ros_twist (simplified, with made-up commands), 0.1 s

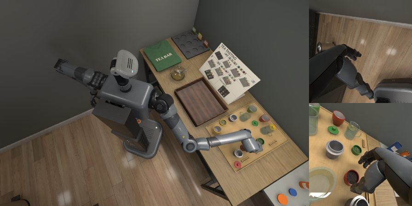R 73 -855 921, -1 1 -100, 39 -92 -1, 65, tips 17 6 124, 27 87 125, 6 88 125, -13 40 66. L 96 472 683, -15 -50 -85, 44 -80 40, 96, tips 17 13 122, 29 -106 123, 6 -107 125, -18 -107 121. Base. Camera -273 -318 2000, 38 17 -91, 34 -94 -4

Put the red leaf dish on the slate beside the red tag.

right_twist: {linear: {x: -0.004, y: -0.001, z: 0.002}, angular: {x: 0.00, y: 0.00, z: 0.00}}
right_gripper: {position: 0.065}
right_thumb: {thumb_x: 0.000, thumb_y: 0.000, thumb_z: 0.000}
right_index: {index_x: 0.000, index_y: 0.000, index_z: 0.000}
right_middle: {middle_x: 0.000, middle_y: 0.000, middle_z: 0.000}
right_ring: {ring_x: 0.000, ring_y: 0.000, ring_z: 0.000}
left_twist: {linear: {x: 0.000, y: 0.000, z: 0.000}, angular: {x: 0.00, y: 0.00, z: 0.00}}
left_gripper: {position: 0.096}
left_thumb: {thumb_x: 0.000, thumb_y: 0.000, thumb_z: 0.000}
left_index: {index_x: 0.000, index_y: 0.000, index_z: 0.000}
left_middle: {middle_x: 0.000, middle_y: 0.000, middle_z: 0.000}
left_ring: {ring_x: 0.000, ring_y: 0.000, ring_z: 0.000}
cmd_vel: {linear: {x: 0.000, y: 0.000}, angular: {z: 0.00}}
